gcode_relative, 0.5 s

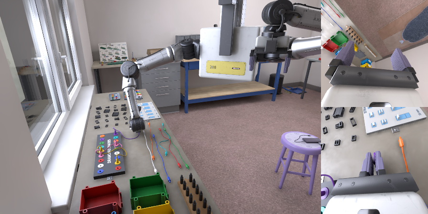R 278 -487 36, -70 -55 -45, -62 78 0, 10. L 429 222 482, 0 0 -100, 0 100 0, 94. Base. Camera 1225 250 634, -80 -47 -37, -49 87 -4

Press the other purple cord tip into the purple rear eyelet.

T1 G91 G1 X61.7 Y-26.3 Z62.3 A5.5 B-15.6 C-7.2 S0.0
